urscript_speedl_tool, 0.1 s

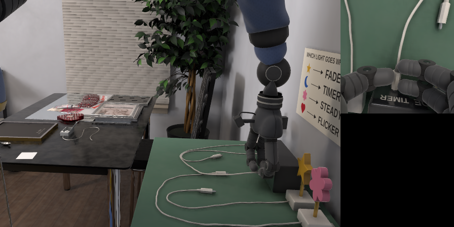R 246 362 764, -1 100 0, -7 0 100, 3, tips 0 -15 159, 15 10 160, -15 12 161. Camera 402, 1 26 96, 100 -3 0

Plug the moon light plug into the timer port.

speedl(in_tool([-0.010, -0.003, 0.002, 0.00, 0.00, 0.00]), a=5)
rq_move(255)
set_thumb([0.000, 0.010, -0.005])
set_index([0.000, -0.014, -0.001])
set_middle([0.000, -0.013, -0.007])
